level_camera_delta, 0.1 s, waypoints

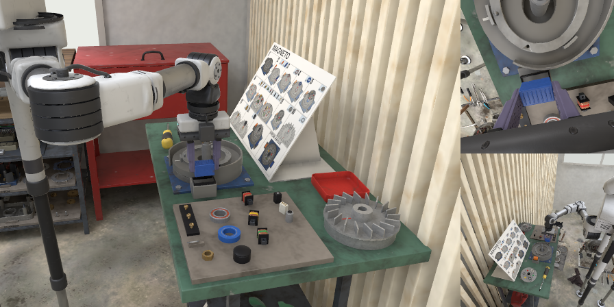R -51 451 891, 1 100 0, 97 -1 25, 45. Base. Camera 519, 1 43 90, 100 -2 0

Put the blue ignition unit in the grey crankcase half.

R500510500500500500490 B500500500
